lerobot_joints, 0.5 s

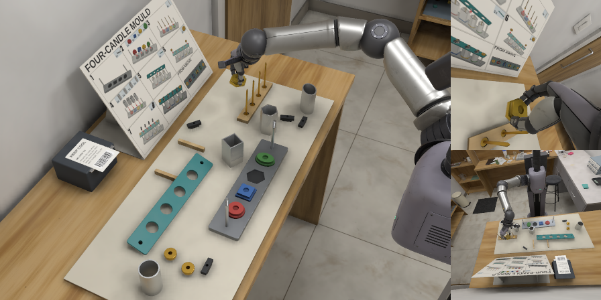R joints 119 37 46 68 -97 -66 81, 640 -313 122, 1 0 -100, 64 -77 0, 32, tips 13 17 104, 20 60 105, 6 61 106, -9 34 50. Torso joints 683. Base. Camera 162 777 1063, 30 -63 -72, -90 -43 0
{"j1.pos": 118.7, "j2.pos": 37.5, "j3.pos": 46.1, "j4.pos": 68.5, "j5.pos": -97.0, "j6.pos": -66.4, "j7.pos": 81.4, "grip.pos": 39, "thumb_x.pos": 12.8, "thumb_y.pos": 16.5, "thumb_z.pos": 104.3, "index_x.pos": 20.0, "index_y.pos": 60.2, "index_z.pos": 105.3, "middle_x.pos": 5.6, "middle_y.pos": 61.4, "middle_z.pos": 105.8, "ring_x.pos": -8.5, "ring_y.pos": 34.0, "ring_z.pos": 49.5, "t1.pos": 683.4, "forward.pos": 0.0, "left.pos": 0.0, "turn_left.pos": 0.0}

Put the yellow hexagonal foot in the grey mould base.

{"j1.pos": 131.8, "j2.pos": 39.4, "j3.pos": 48.2, "j4.pos": 100.4, "j5.pos": -98.8, "j6.pos": -74.5, "j7.pos": 95.5, "grip.pos": 21, "thumb_x.pos": 14.7, "thumb_y.pos": 36.1, "thumb_z.pos": 99.5, "index_x.pos": 18.8, "index_y.pos": 50.5, "index_z.pos": 103.0, "middle_x.pos": 5.3, "middle_y.pos": 50.7, "middle_z.pos": 102.0, "ring_x.pos": -8.5, "ring_y.pos": 35.6, "ring_z.pos": 46.8, "t1.pos": 683.6, "forward.pos": -0.1, "left.pos": -0.1, "turn_left.pos": 0.0}
